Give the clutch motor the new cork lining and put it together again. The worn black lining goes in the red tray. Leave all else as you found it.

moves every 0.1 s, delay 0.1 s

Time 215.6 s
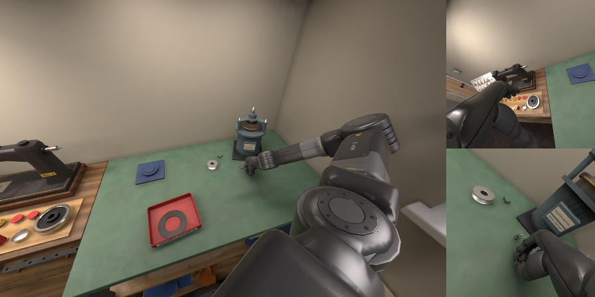C541 R535659386499600500477500597006t515535624i524556626m506556625r490540562l479540556e592559332 L380558300500600500570500428096t515512623i521394624m504394625r487393622l472396602e379531208 E456540

R505473500500506500500r500501497l500500498
R512461501500509500500t501509497i499494497m500496498l500501498
R518454503500512500500r500501498l500501498
R523450506500513500500t501509498r500501498l500501498
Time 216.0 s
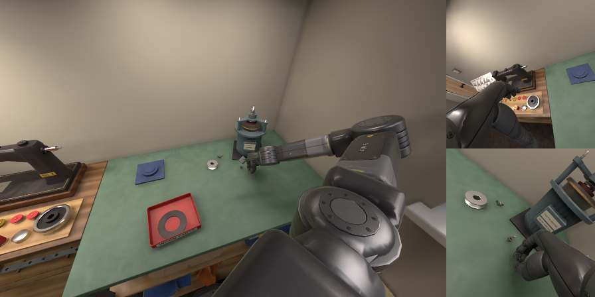C541 R537651386500600500484500599006t515535624i524556626m506556625r490540559l479540553e597558327 L380558300500600500570500428096t515512623i521394624m504394625r487393622l472396602e379531208 E456540

R525450508500514500500t501510497
R525450511500514500500t501512497i499493498r500501499l500501499
R523450514500515500500t501514496m500495498r499501499
R521450517500515500500
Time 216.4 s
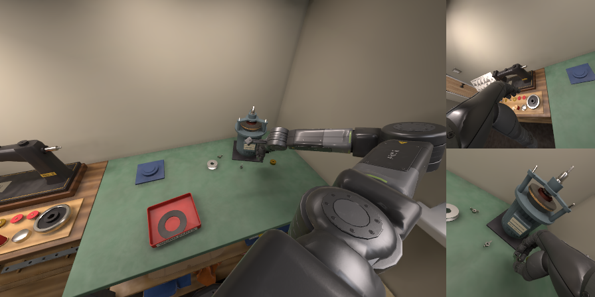C541 R547631390499600500503500600007t515534624i524556626m506556625r490541557l478541551e604556318 L380558300500600500570500428096t515512623i521394624m504394625r487393622l472396602e379531208 E456540

R519451520500514500500t501511496m500495498r499502499
R517451523500514499500t501509497m500495498
R513451527500514499500t501508497m500496498
R508452530500515500500t501509497
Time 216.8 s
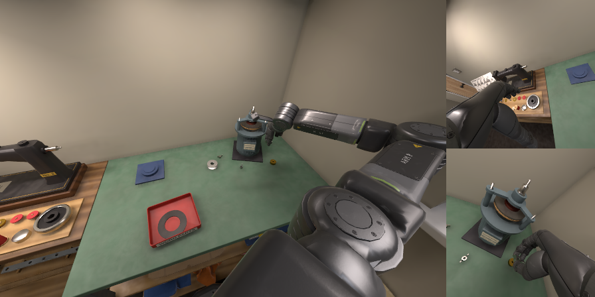C541 R555612398499600500522500597006t515535624i525556626m506556625r490543556l478542551e605555317 L380558300500600500570500428096t515512623i521394624m504394625r487393622l472396602e379531208 E456540

R504455533500514500500t501511497m500495498
R499459536500514500500t501510497i498494498m500496498
R494469536500513499500
R489481534500511499500t502512497
